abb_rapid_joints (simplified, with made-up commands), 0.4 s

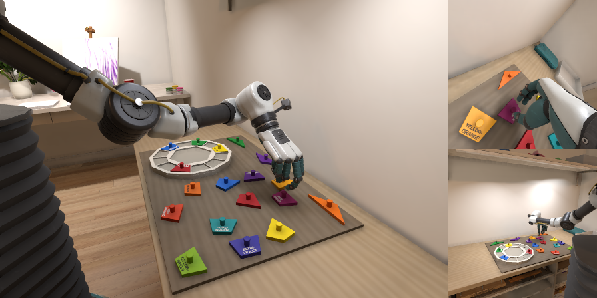R joints 28 39 52 -1 -92 100, 368 -669 67, 0 1 -100, -53 -85 -1, 23, tips 15 28 125, 24 65 125, 6 66 125, -10 41 66, -22 39 59. Torso joints 357. Base. Camera -221 -748 407, 85 35 -39, 37 -93 -3
MoveAbsJ [27.6,39.2,52.1,-1.4,-91.6,100.3], v10, fine, tool0;
g_MoveTo 22.5;
Set_thumb [14.7,28.2,124.5];
Set_index [24.1,65.5,124.9];
Set_middle [6.1,66.1,125.3];
Set_ring [-9.6,40.7,66.0];
Set_little [-21.5,39.2,59.5];
Set_torso [356.6];
Set_base [0.0,0.0,0.0];

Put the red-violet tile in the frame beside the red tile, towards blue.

MoveAbsJ [28.4,38.0,48.9,-3.0,-89.0,100.7], v40, fine, tool0;
g_MoveTo 22.9;
Set_thumb [14.8,28.0,124.6];
Set_ring [-9.6,40.6,66.1];
Set_little [-21.3,39.2,59.5];
Set_base [0.1,0.0,0.0];
